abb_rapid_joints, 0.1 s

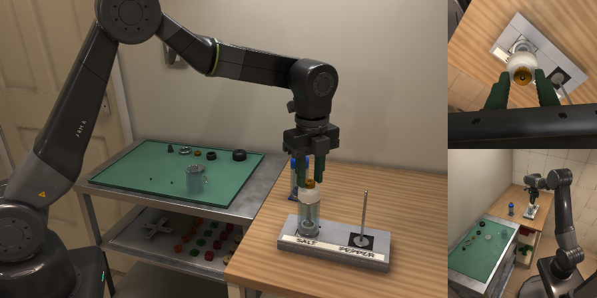R joints -10 45 63 0 73 -91, 660 36 172, -1 0 -100, 98 18 -1, 34. Torso joints 475. Base. Camera 364 -651 603, 14 89 -43, 98 -19 -7
MoveAbsJ [-9.6,45.1,62.7,0.1,72.5,-90.9], vmax, fine, tool0;
g_MoveTo 33.7;
Set_torso [474.8];
Set_base [0.0,0.0,0.0];

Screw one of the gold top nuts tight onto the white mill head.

MoveAbsJ [-9.7,44.8,63.0,0.0,72.1,-118.4], vmax, fine, tool0;
Set_base [-0.1,0.0,0.0];
